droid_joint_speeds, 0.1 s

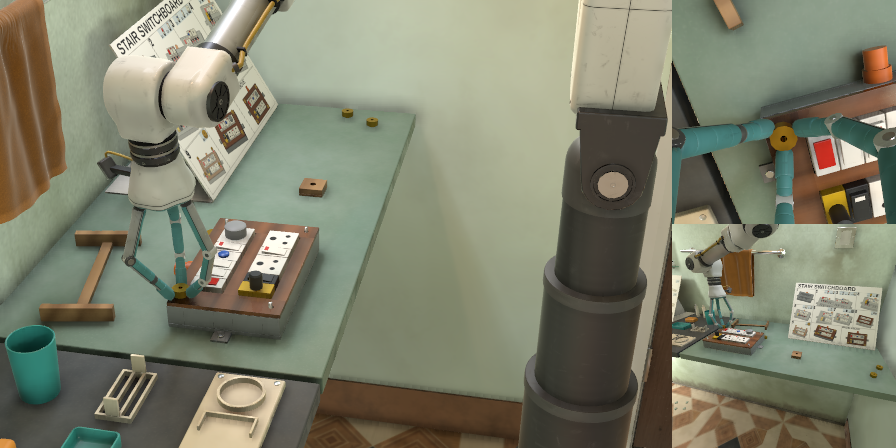R joints 76 13 -108 88 77 -74 -146, 534 17 55, -4 -8 -100, -69 -71 9, 17, tips 0 -16 198, 13 7 199, -12 8 199. Torso joints 520. Base. Camera 88 1057 779, 19 -85 -49, -98 -21 -1

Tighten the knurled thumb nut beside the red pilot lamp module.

[-0.10, 0.02, 0.13, -0.01, -0.11, -0.09, 1.47, 0.99, 0.000, 0.000, 0.000, 0.000, 0.000, 0.000, 0.000, 0.000, 0.000, 0.000, 0.000, 0.000, 0.00]
